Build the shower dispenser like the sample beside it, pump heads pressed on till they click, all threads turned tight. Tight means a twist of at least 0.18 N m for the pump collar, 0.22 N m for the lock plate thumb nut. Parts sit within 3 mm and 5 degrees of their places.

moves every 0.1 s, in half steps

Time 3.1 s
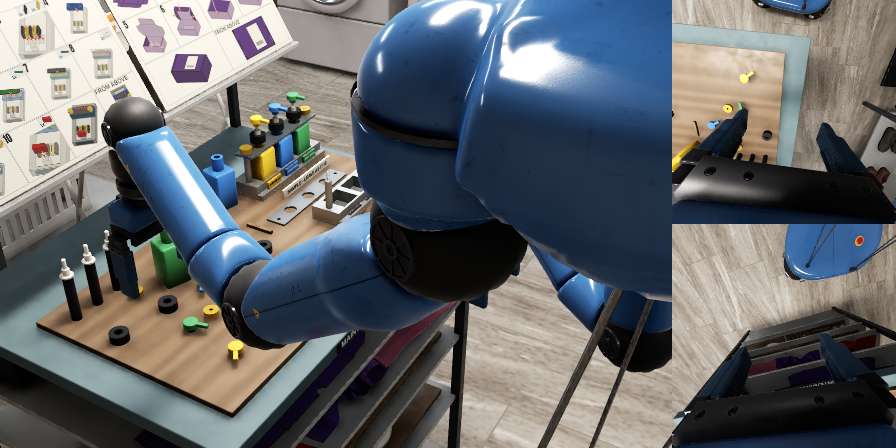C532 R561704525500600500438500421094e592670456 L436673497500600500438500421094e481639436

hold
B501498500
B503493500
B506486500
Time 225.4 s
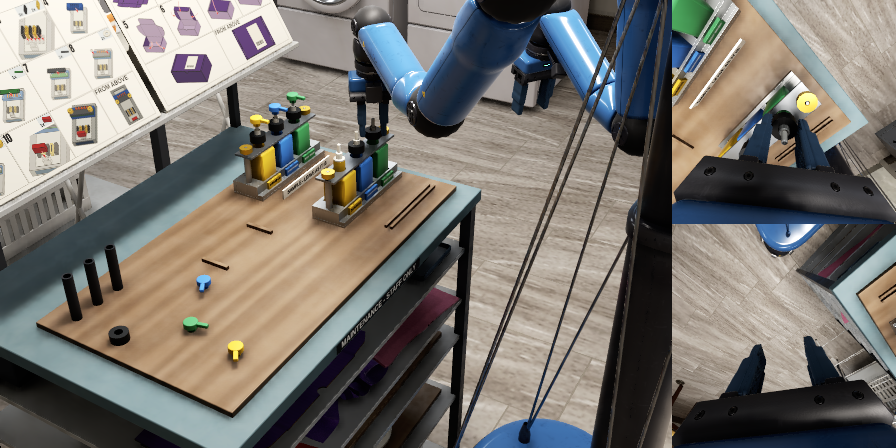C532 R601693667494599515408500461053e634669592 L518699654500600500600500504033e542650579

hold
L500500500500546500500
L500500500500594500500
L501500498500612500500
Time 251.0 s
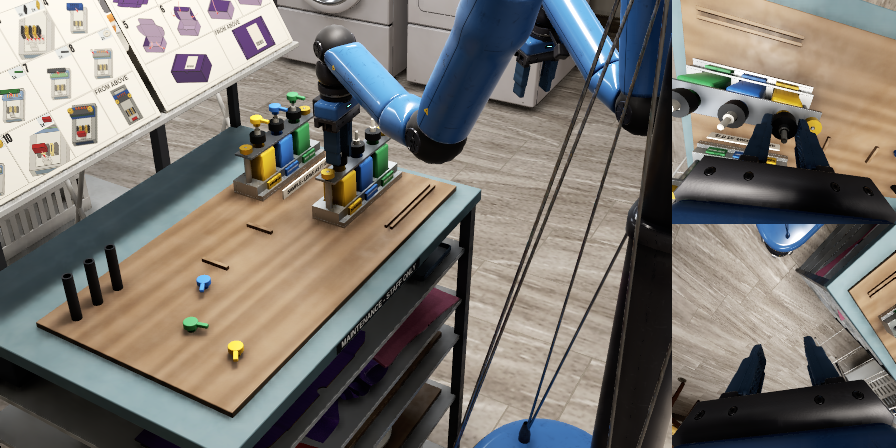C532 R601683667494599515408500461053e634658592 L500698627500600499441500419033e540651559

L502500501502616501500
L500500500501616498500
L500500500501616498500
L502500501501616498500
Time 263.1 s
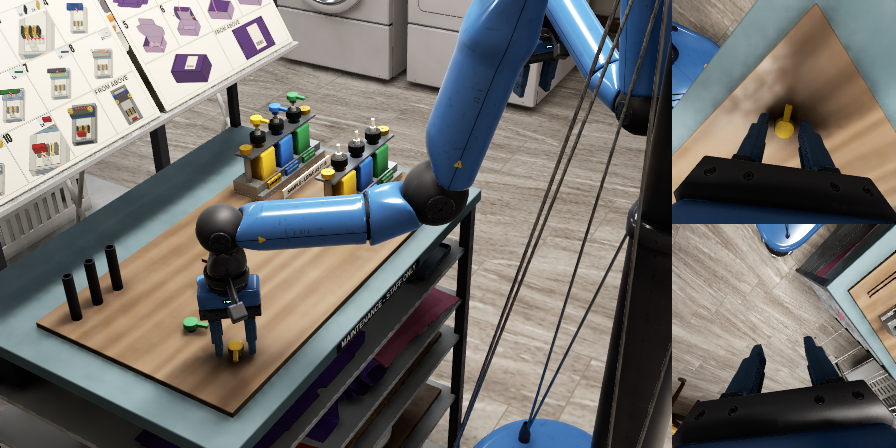C532 R601683667494599515408500461053e634658592 L457727518500600500400500492042e536657523

L500510500
hold
hold
L500500500499500502474
hold
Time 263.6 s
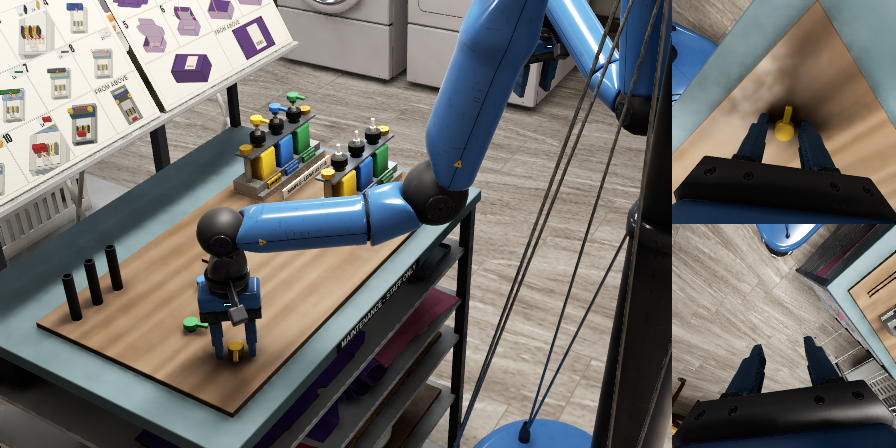C532 R601683667494599515408500461053e634658592 L457728518500600500400500492042e536657523

L500500500500500500500
hold
hold
hold
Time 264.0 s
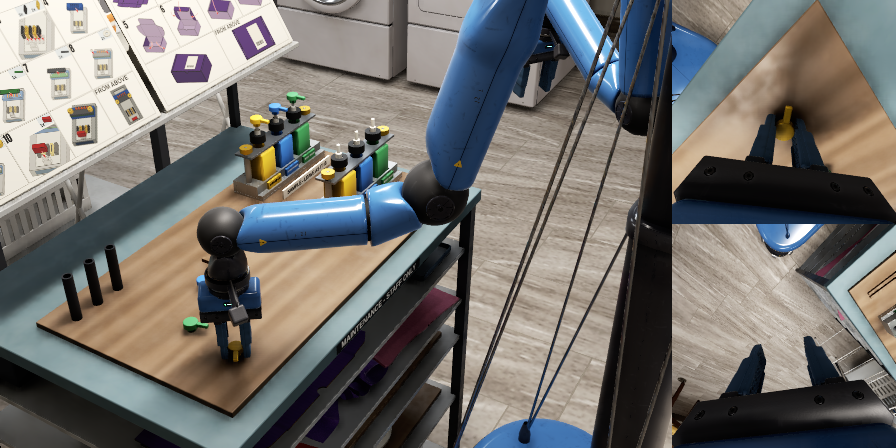C532 R601683667494599515408500461053e634658592 L457728518500600500400500492024e536657523

hold
hold
L505470510500498500500
L511440525500494500500
L521434556500486500500
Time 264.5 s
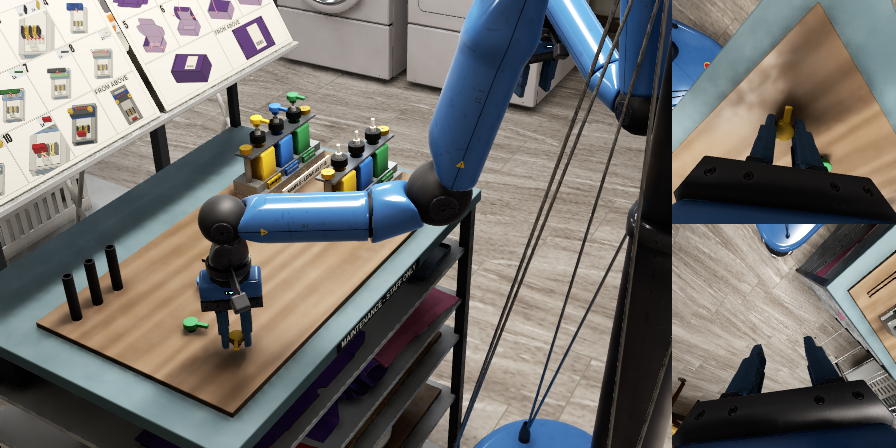C532 R601683667494599515408501461053e634658592 L458721520499600500401499489024e538658523

L533438583501480498500
L541446598501478498500
L541452604500476500500
L543456605501474498500
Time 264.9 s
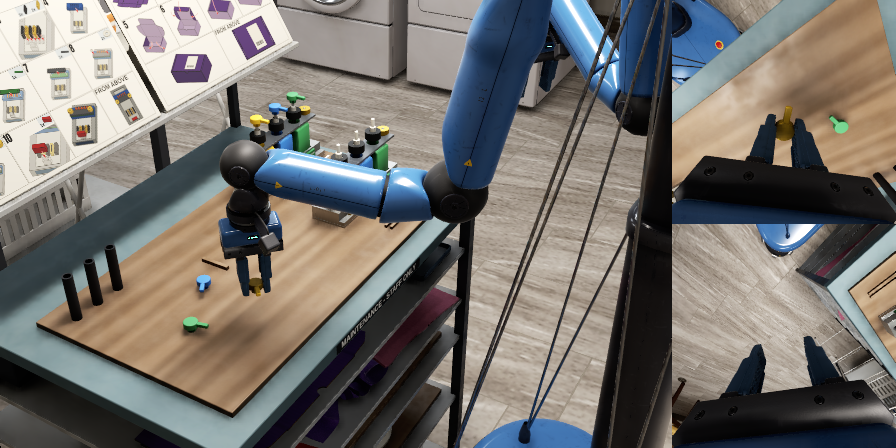C532 R601683667494599515408500461053e634658592 L466709540499600499404499473024e544659527

L543456605503474499500
L543458605503474499500
L543458605501474498500
L542458607501474498500
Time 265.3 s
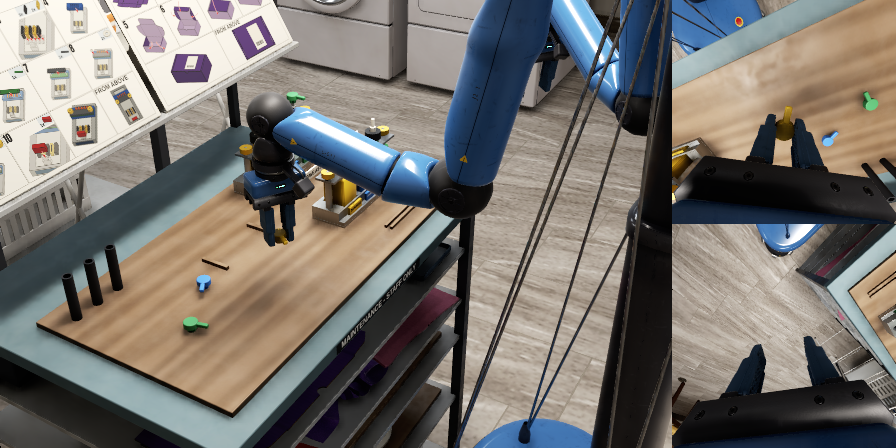C532 R601683667494599515408501461053e634658592 L475700563500600499411499455024e546659531

L543460609502474501500
L543460609503474503500
L544460608507474504500
L542462607509474505500
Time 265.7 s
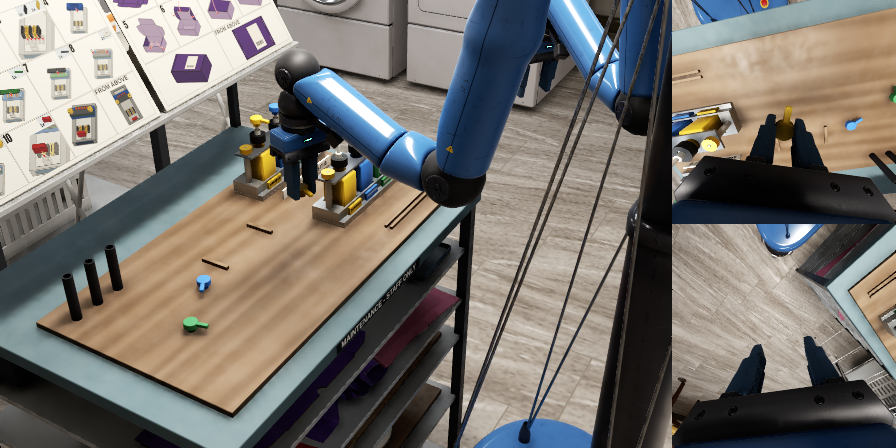C532 R601683667494599515408501461053e634658592 L484691586497600501421498438024e544658537

L542464609509474503500
L543466609510474501500
L543468609508474501500
L543474609505474497500
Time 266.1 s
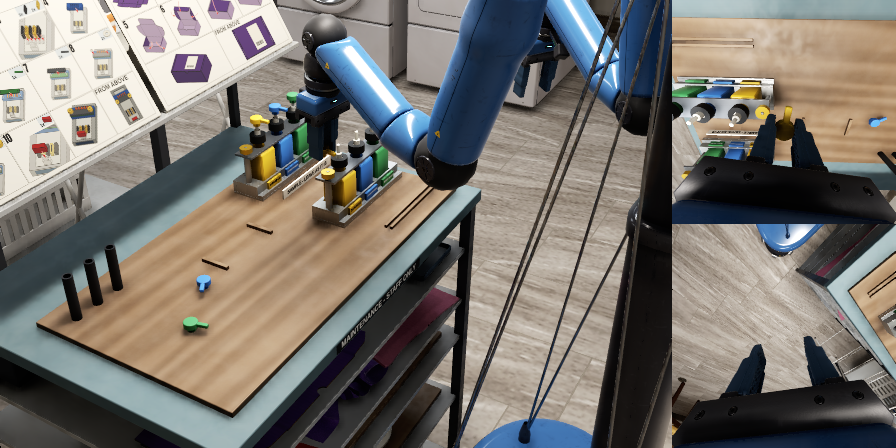C532 R601683667494599515408501461053e634658592 L494684610494600506435501424024e542655548

L541486604500476494500
L530508573492482491500
L516526539488490492500
L506524515
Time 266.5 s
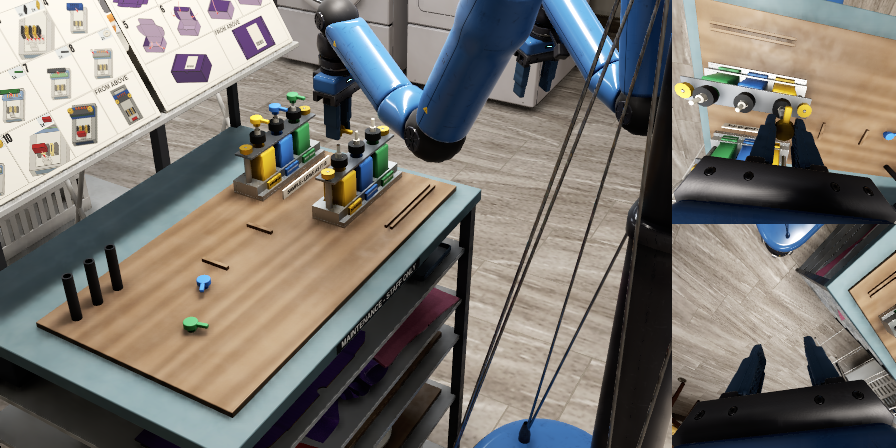C532 R601683667494599515408500461053e634658592 L500684626498600502445500416024e539650560

L501512504499500497500
hold
hold
hold
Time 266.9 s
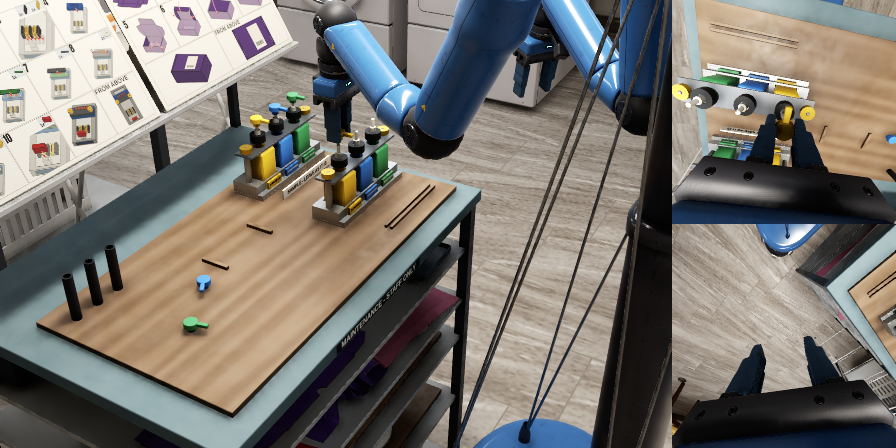C532 R601683667494599515408500461053e634658592 L500687627500600500446500416024e539650560

hold
L500510500
L499518497
L499520497
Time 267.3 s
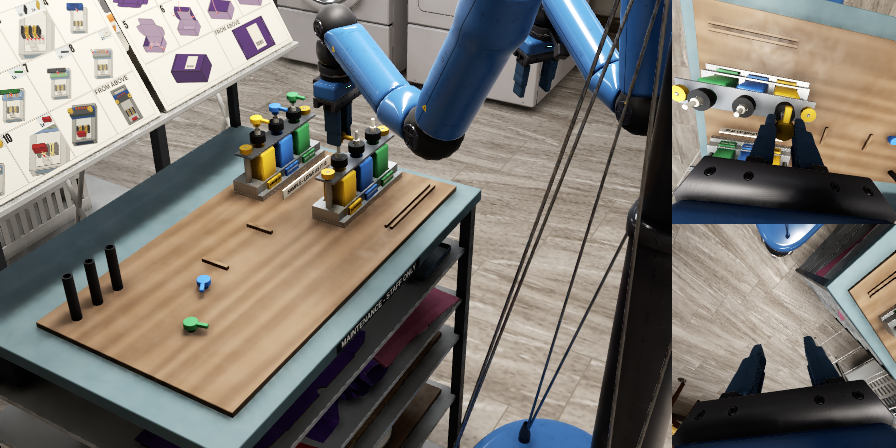C532 R601683667494599515408500461053e634658592 L500689627500600499446500416024e539650560

L499514497
L501510498
hold
L500506500498500499500
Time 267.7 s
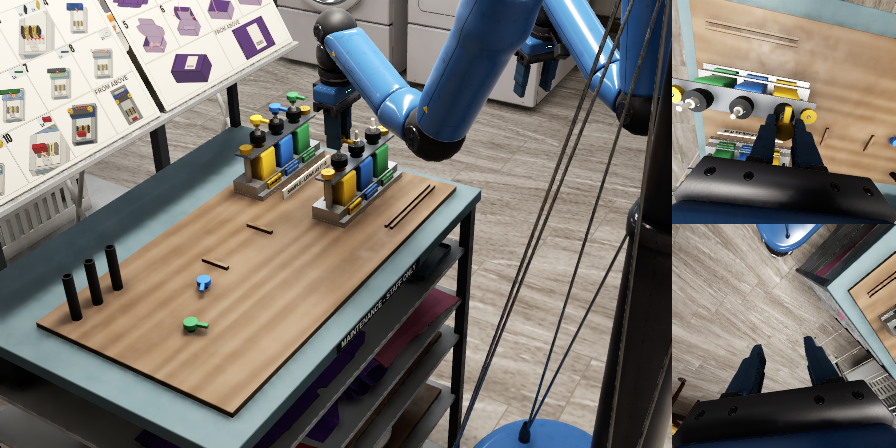C532 R602683667494599515408500461053e634658592 L500690627500600500446500416024e539651560

hold
hold
L501512498
L501516498
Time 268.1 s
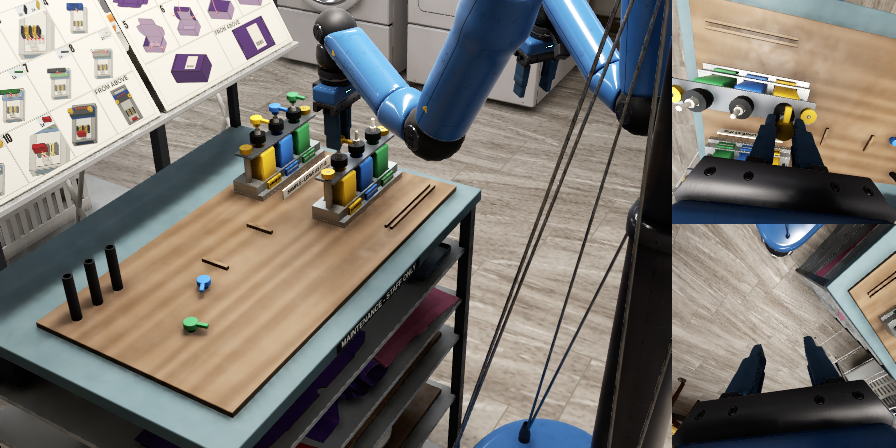C532 R601683667494599515408500461053e634658592 L500690627500600500446500416024e539650560

L503520499
L503522499
L501526498
L501530498
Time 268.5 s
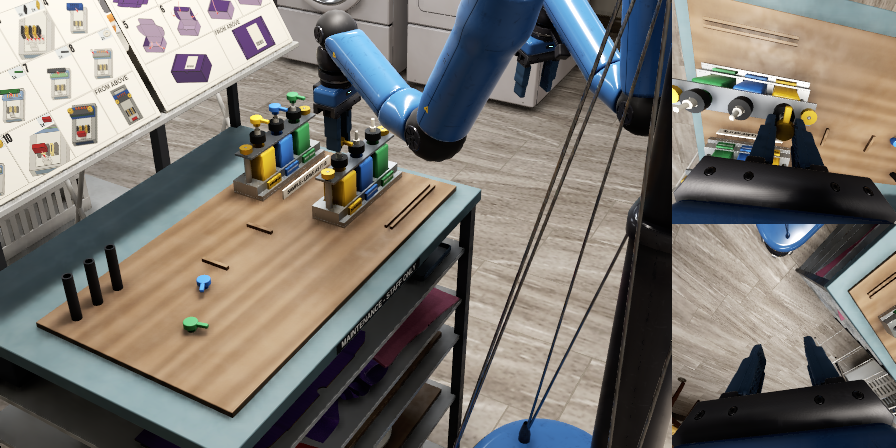C532 R602683667494599515408500461053e634658592 L500692627499600500446500416024e539651559

L503528499
R497500503 L503532499
L501538498
L501542498
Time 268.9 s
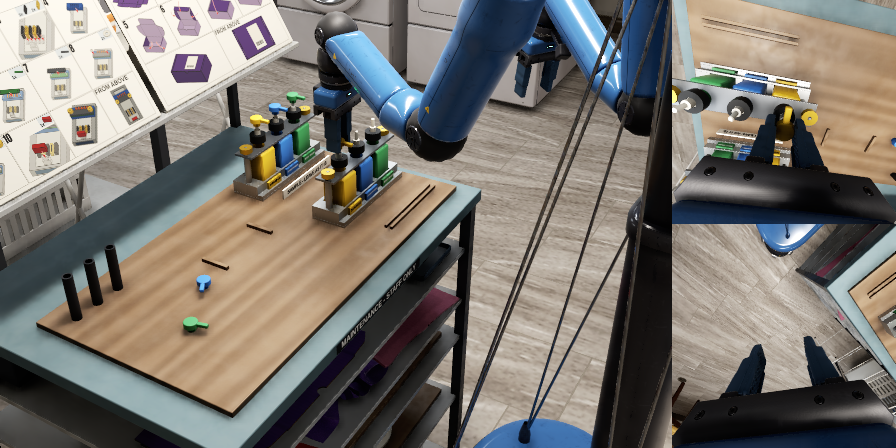C532 R602683667494599515408500461053e634658592 L500692627499600500446500416025e539650560

L503544499
L503546499
L503546499
L503546499
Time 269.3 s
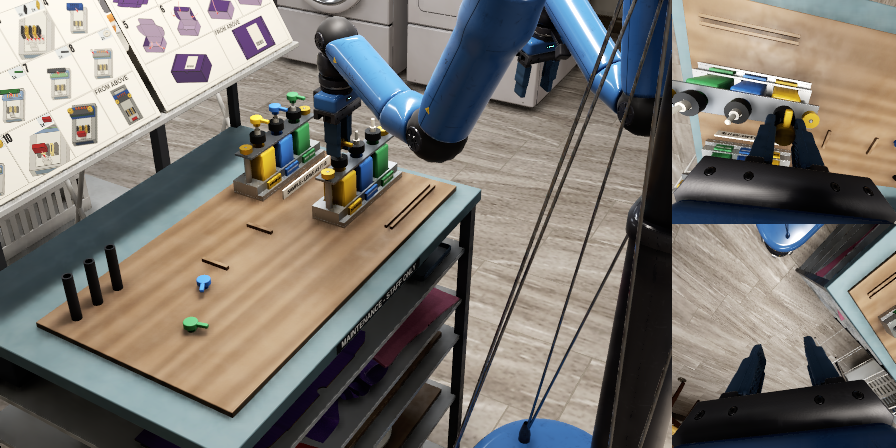C532 R602683667494599515408500461053e634658592 L500694627499600500446500416025e539651559

hold
L496502505500500500500
hold
L496504505
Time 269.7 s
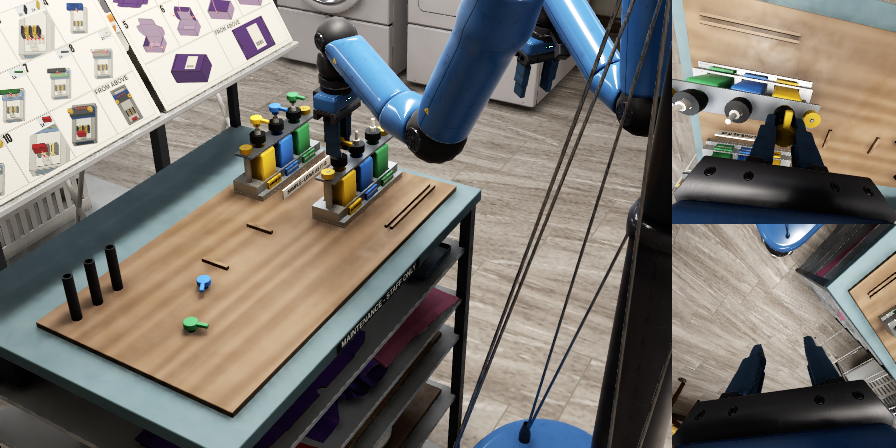C532 R601683667494599515408500461053e634659592 L500694627499600501446500416024e539651559

R500500500
L501504498500500500500
L500504500
hold
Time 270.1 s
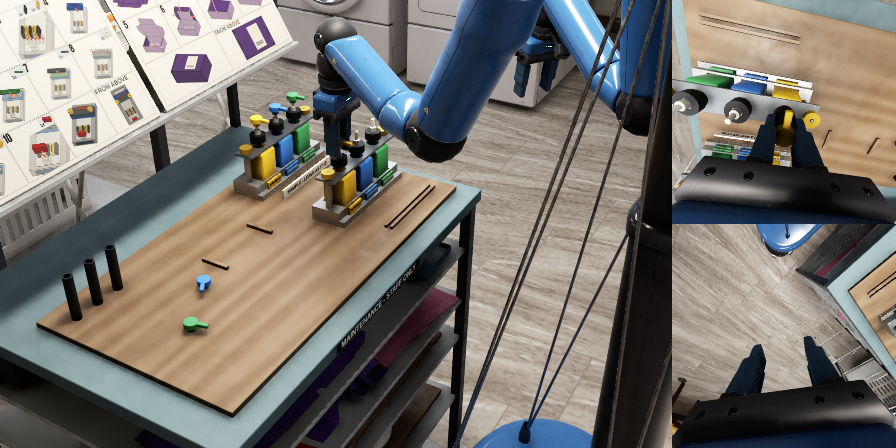C532 R602683667494599515408500461053e634658592 L500694627499600500446500416024e539651559

hold
L499502502
hold
L500502500
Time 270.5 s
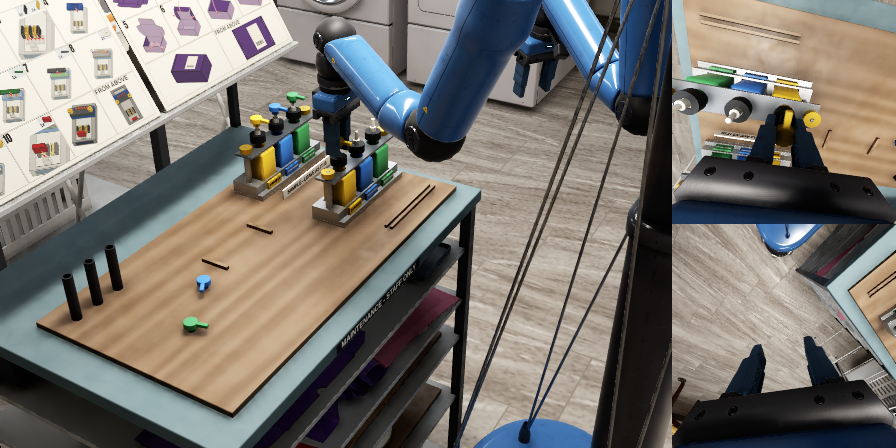C532 R601683667494599515408500461053e634658592 L500694627499600500446500416024e539651559

hold
L500502500500500500512
hold
hold
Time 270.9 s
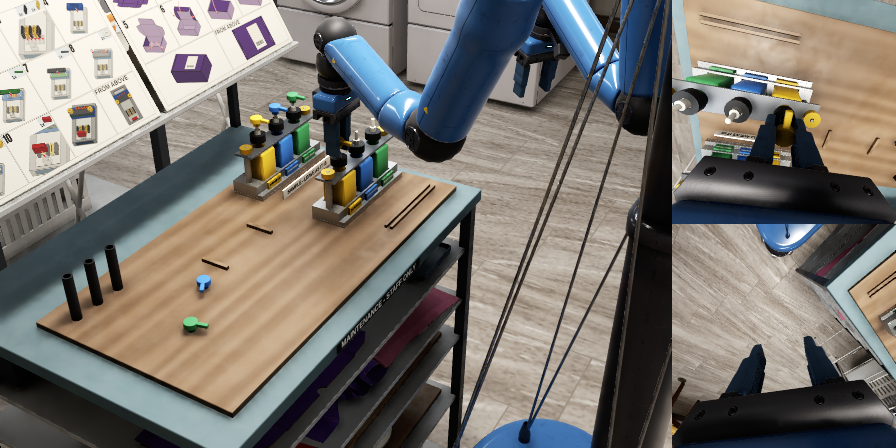C532 R601683667494599515408500461053e634658592 L500694627499600500446500416028e539651559

hold
L498492499
L498462499
L494434494503504503506
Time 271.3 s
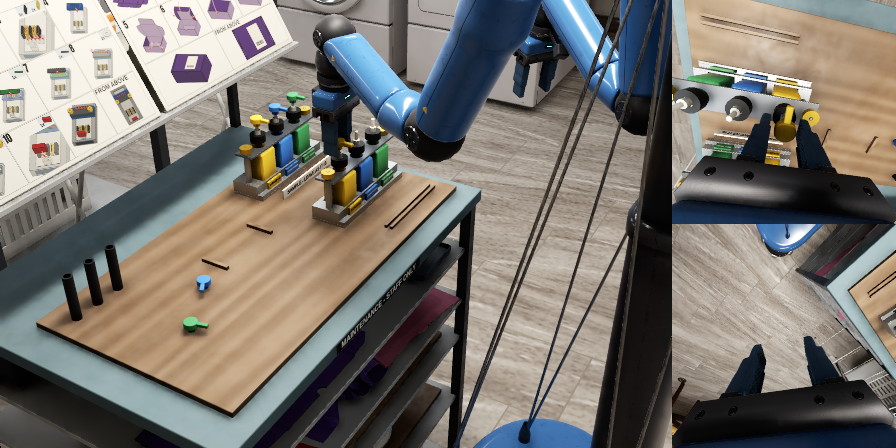C532 R601683667494599515408500461053e634658592 L499691627499600500446500416036e539651560

L468430468511516510500
L443446439516526514500
L426482420506534508500
L417520415492538499500
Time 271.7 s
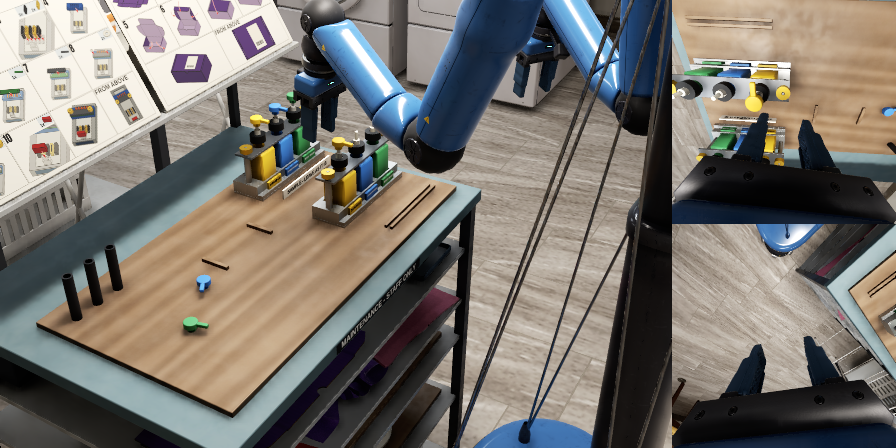C532 R601683667494599515408500461053e634658592 L491680619493599509435502424042e538653553

L414544416485538493500
L415550419486538491500
L419554420491538495500
L419556420496538499500
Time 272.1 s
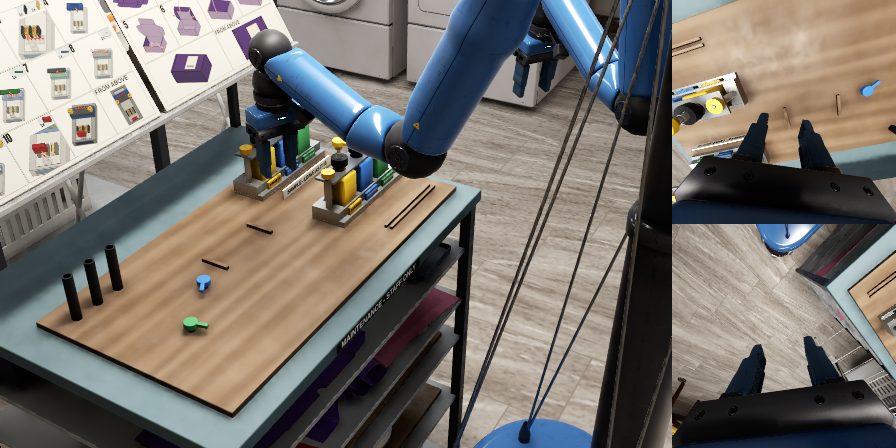C532 R601683667494599515408500461053e634658592 L470691598500600501414500450042e530652548

L422556419499536502500
L422556419499536502500
L419558420499536502500
L419562422499536502500
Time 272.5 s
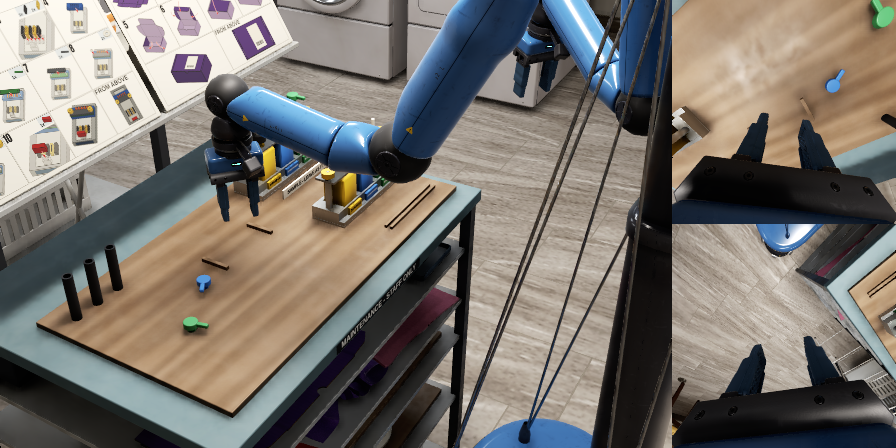C532 R601683667494599515408500461053e634658592 L453703580500600501403500475042e523650543

L422566425499536502500
L430568432499532502500
L453564452499522502500
L475554475499512502500
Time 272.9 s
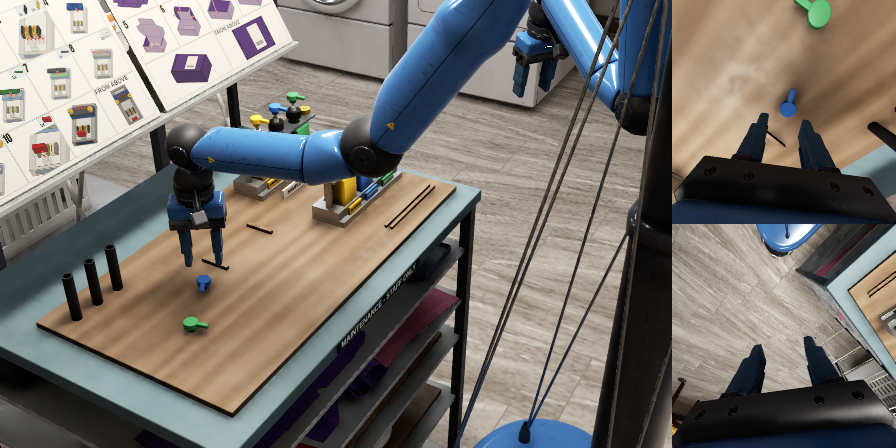C532 R601683667494599515408500461053e634658592 L438718566500600501400500498042e513646540

L491532490
hold
hold
hold
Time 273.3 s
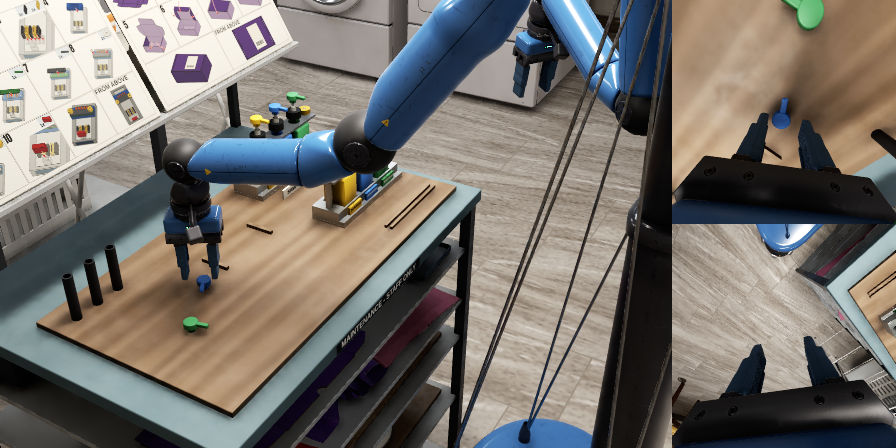C532 R601683667494599515408500461053e634658592 L437722565500600501400500500042e511644540

hold
hold
L503512497
L508526496
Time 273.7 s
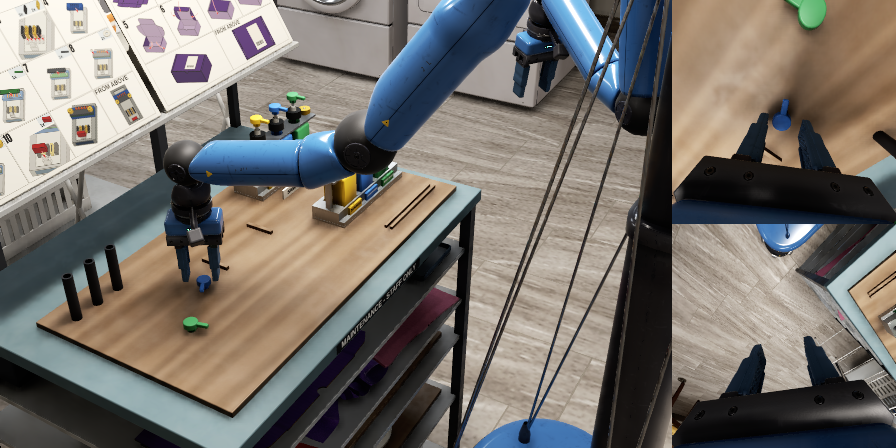C532 R601683667494599515408500461053e634658592 L437723565499600501400499500042e511645540

L508526496498498499500
L503518499
L500510500500500500500
hold
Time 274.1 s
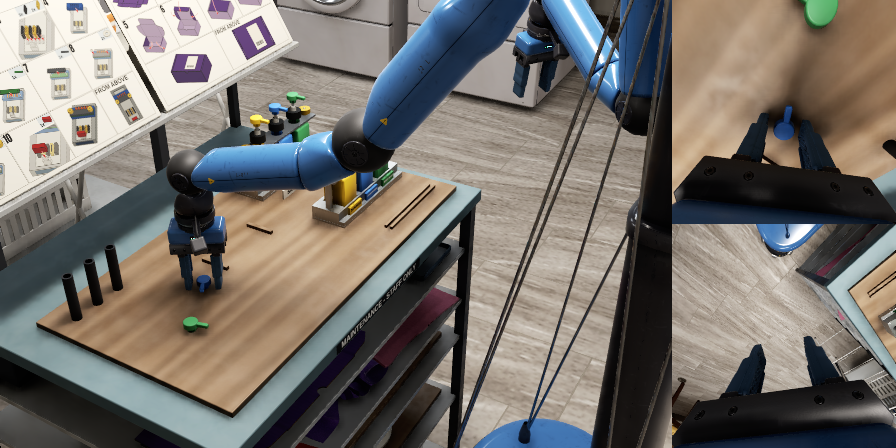C532 R601683667494599515408500461053e634658592 L438728565500600500400500499042e510644541

hold
L500500500500500500473
hold
hold
hold
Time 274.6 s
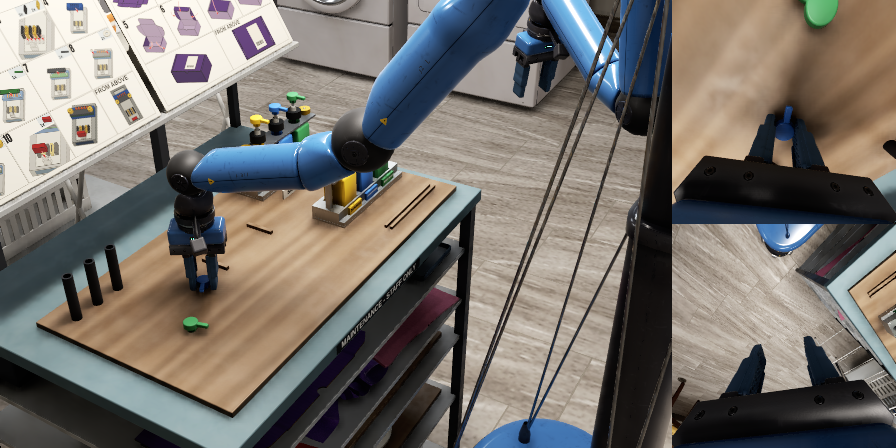C532 R601683667494599515408500461053e634658592 L438728565500600500400500499025e510644541

hold
hold
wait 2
L508466507500496500500
L519434519500492500500
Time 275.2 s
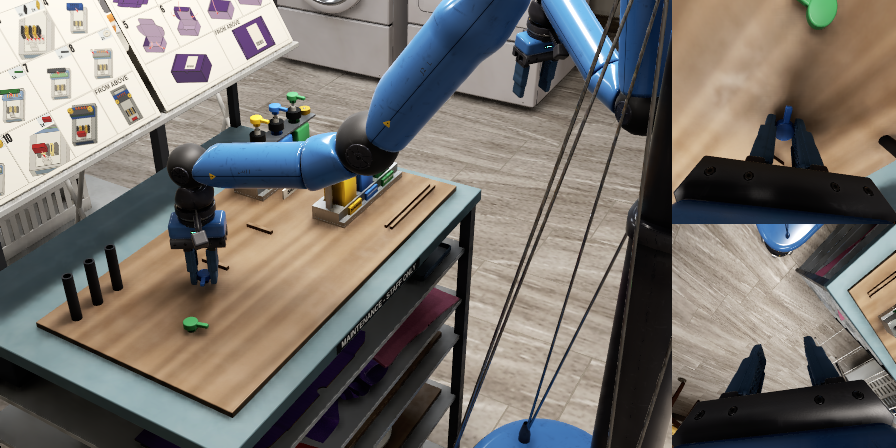C532 R601683667494599515408501461053e634658592 L439723566499600500400499497024e512645540

L540424543500486500500
L561426565500478500500
L572428575500472500500
L575432578501470498500
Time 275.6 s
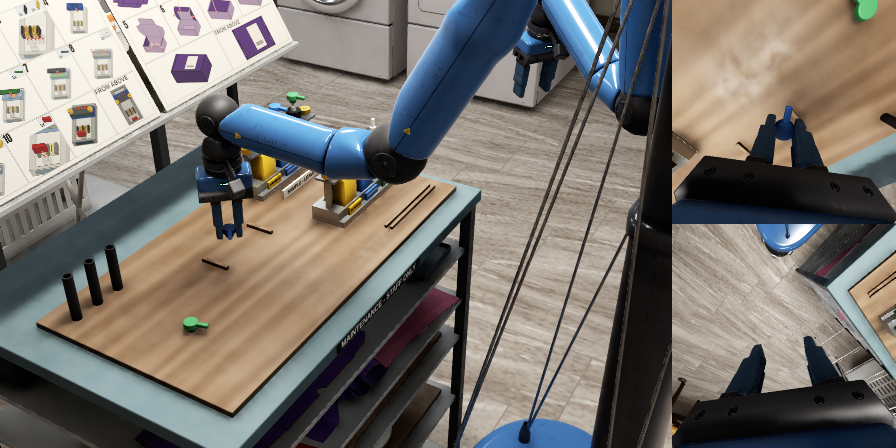C532 R601683667494599515408500461053e634658592 L452707579498600500402498480024e522650542

L576436580501470498500
L576438582501470498500
L576438580501470498500
L576438582501470498500
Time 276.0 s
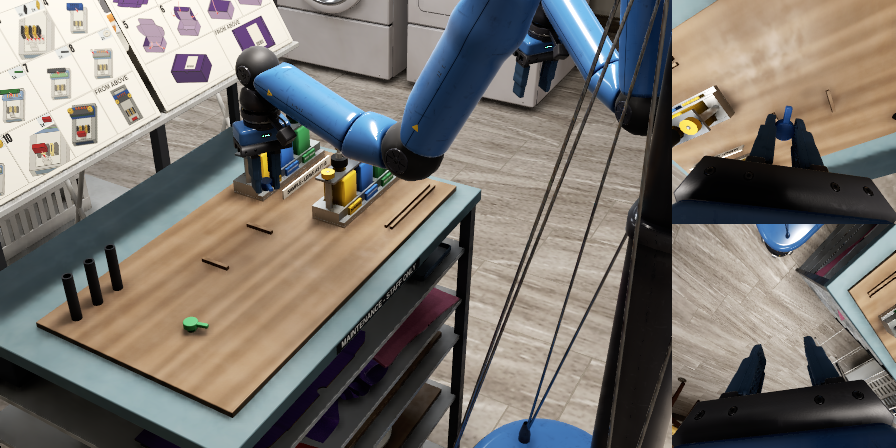C532 R601683667494599515408501461053e634658592 L468693597499600500409499459024e529652547

L578440583504468501500
L578440583507468504500
L578444583513468506500
L579450586515470505500
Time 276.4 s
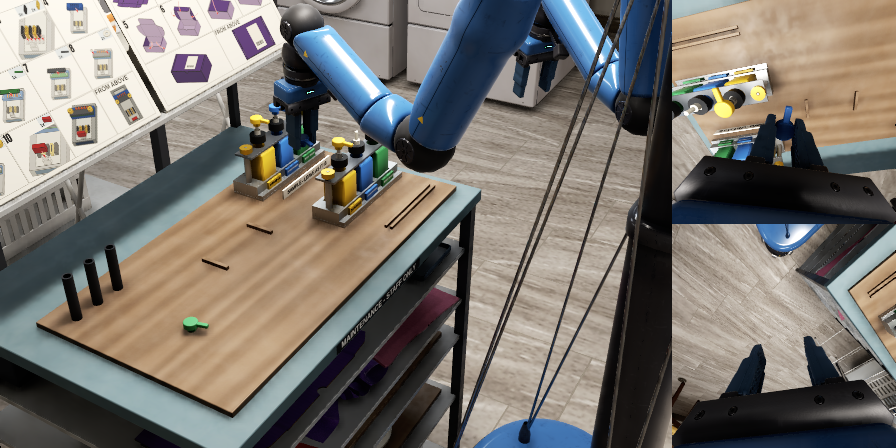C532 R601683667494599515408500461053e634658592 L485681615494600506422499438024e535652553

L582466589512468502500
L583486591504466495500
L582508589493468489500
L577522585487470487500
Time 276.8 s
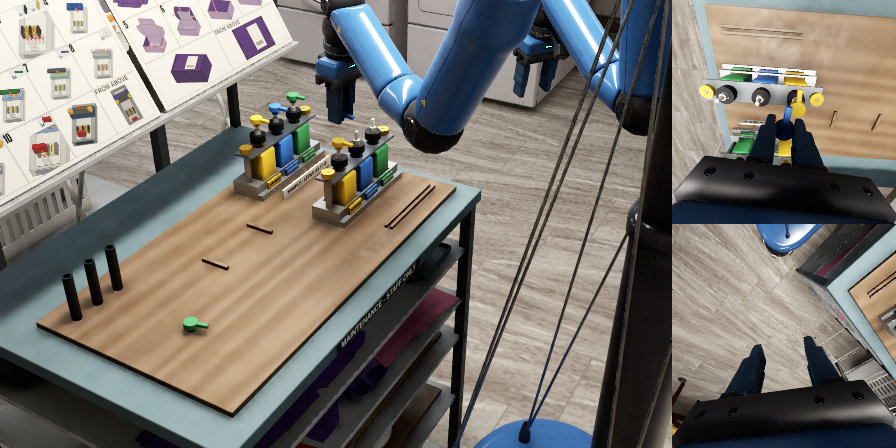C532 R601683667494599515408501461053e634658592 L503679634497600504439501421024e539649563

L554536560490478492500
L528542530495488496500
L509530510
L502514501
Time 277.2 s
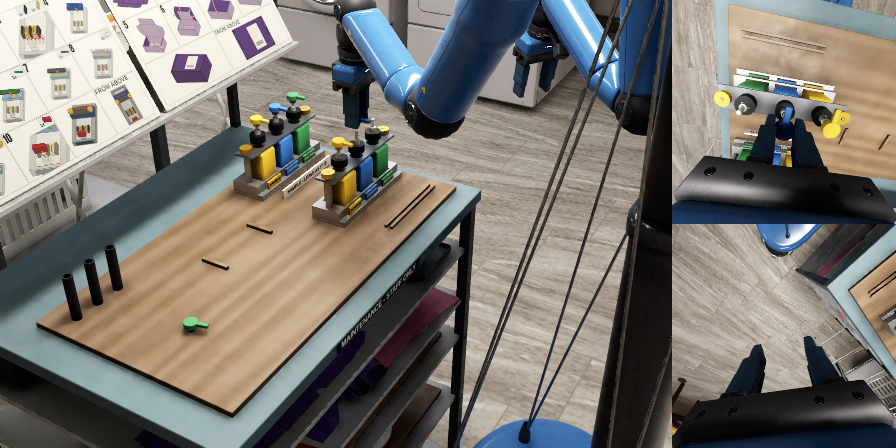C532 R601683667494599515408500461053e634658592 L509686641499600500446499416024e540646569

hold
hold
hold
hold
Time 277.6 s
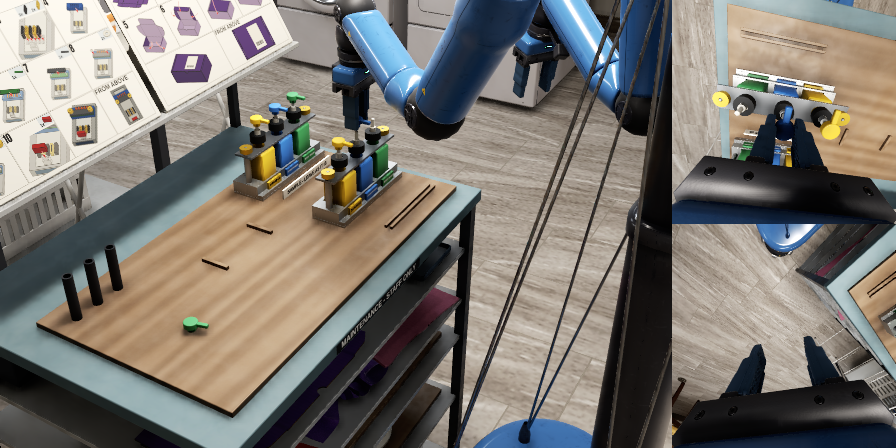C532 R601683667494599515408500461053e634658592 L509687641499600500445500416024e540646569

hold
L500508500500498500500
L498518499
L499520497500498500500
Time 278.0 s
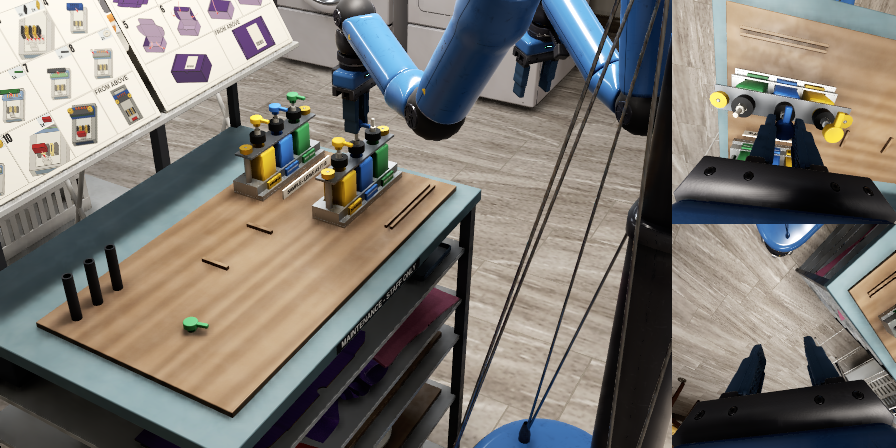C532 R601683667494599515408500461053e634658592 L509689641499600500446499416024e540646569

L500514500
L500510500
hold
hold
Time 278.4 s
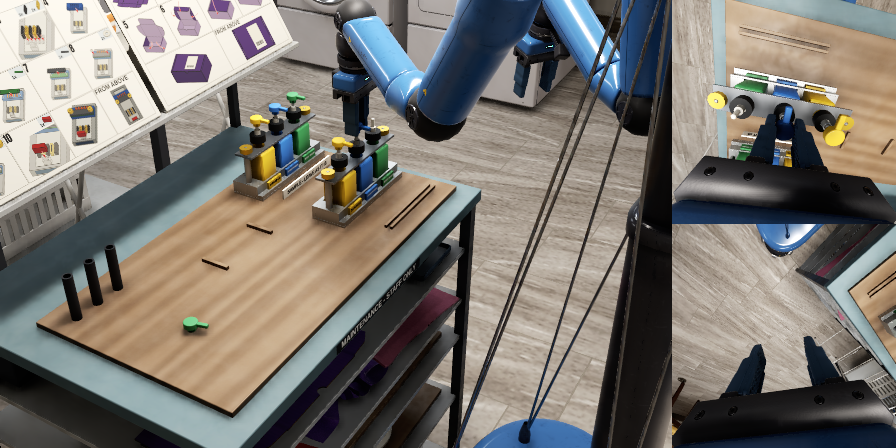C532 R601683667494599515408500461053e634658592 L509690641499600500447500415024e540646569

hold
L500506500
L500510500
L500514500
L500518500
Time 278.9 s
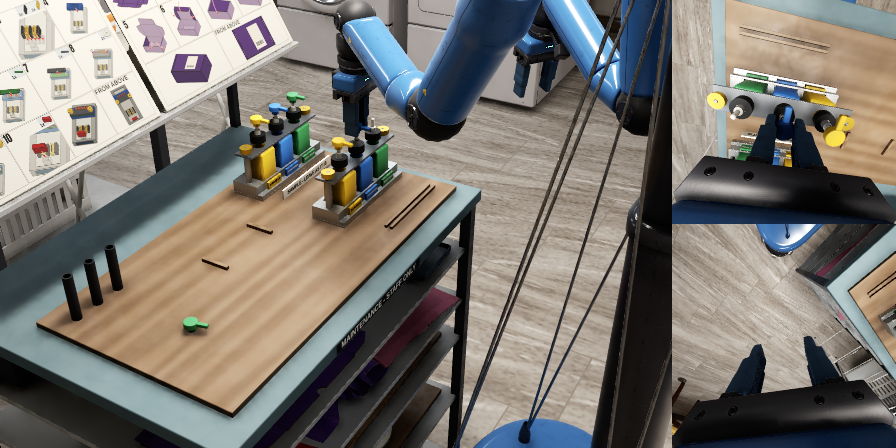C532 R601683667494599515408500461053e634658592 L509690641499600500447500415024e540646569

L500522500
L500526500
L499526502
L500528500
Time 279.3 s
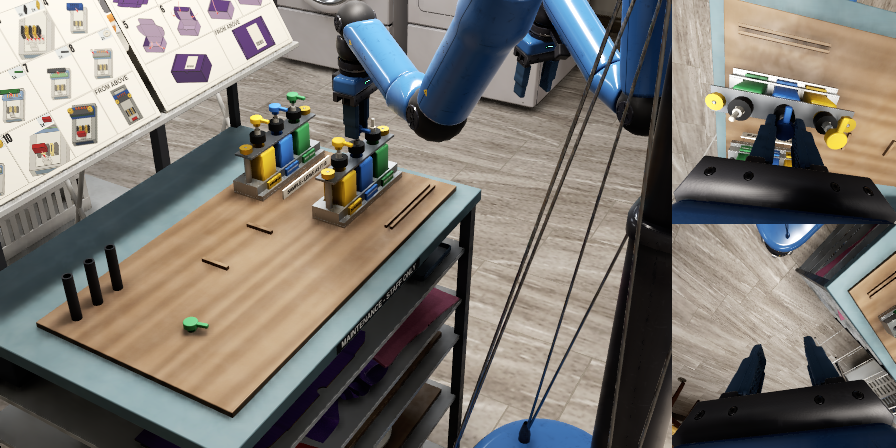C532 R602683667494599515408500461053e634658592 L509692641499600500447500415024e540646569

L500532500
L500538500
L500542500
L500546500
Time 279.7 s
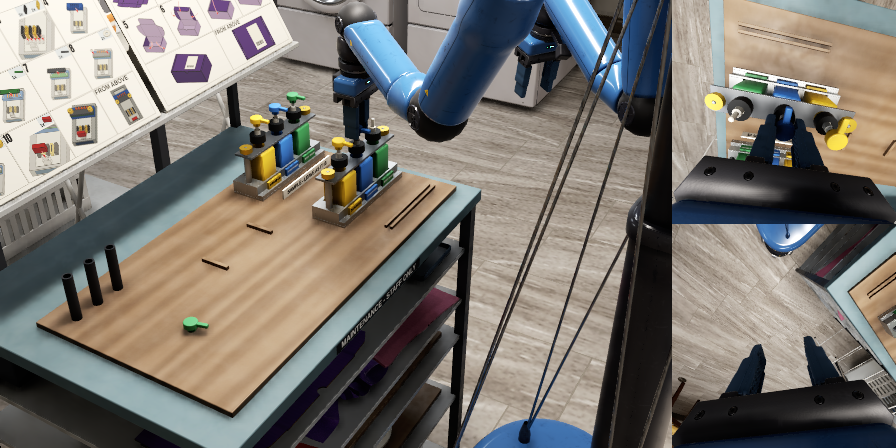C532 R602683666494599515408500461053e634658592 L509692641498600501447500415025e540646569

L500548500
L500548500
L500548500
hold
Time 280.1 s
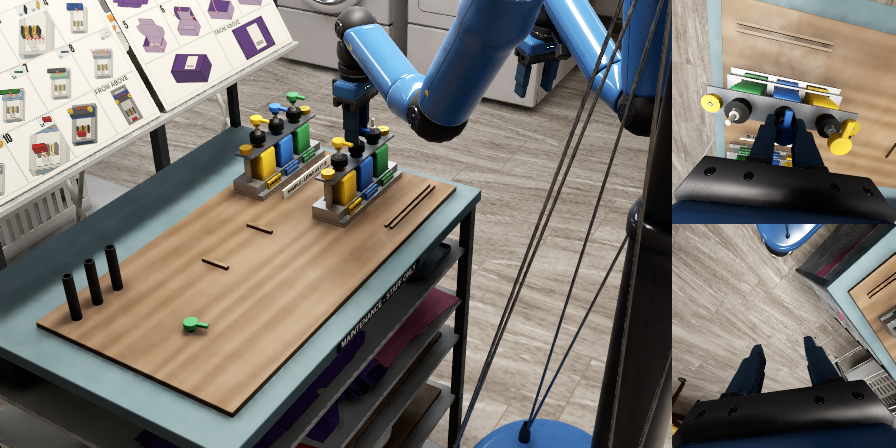C532 R602683666494599515408500461053e634658592 L509694641498600501447500415025e541646568

L496504507500500500500
hold
R496502505
L500506500
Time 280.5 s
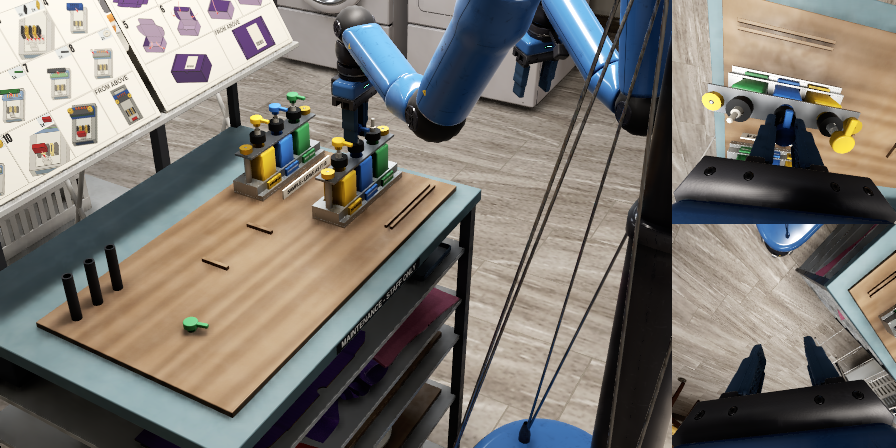C532 R601683667494599515408500461053e634659592 L509694642499600500447500415024e541647569

hold
hold
hold
L499502502
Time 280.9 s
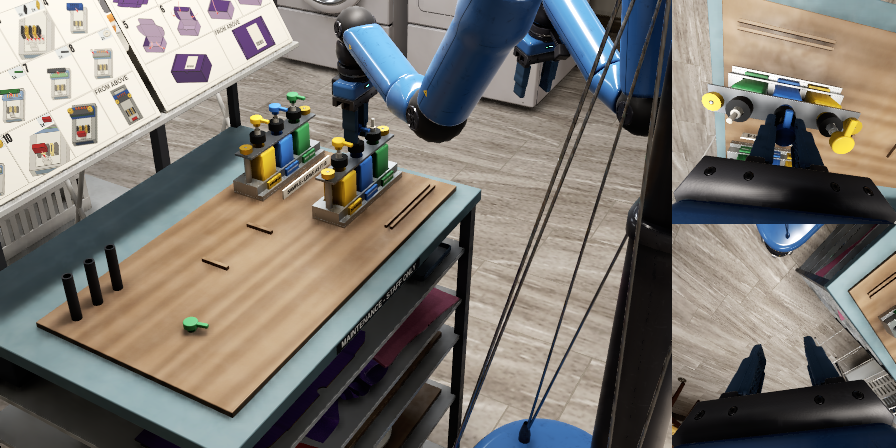C532 R602683667494599515408500461053e634658592 L509694641498600501447500415024e541647568

hold
L499502502
hold
hold
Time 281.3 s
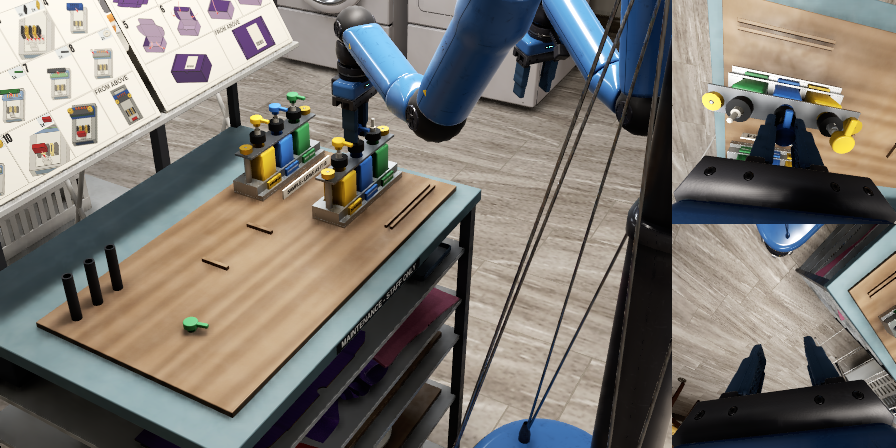C532 R601683667494599515408500461053e634658592 L509694642498600501447500415024e541647568

L500500500
hold
hold
hold
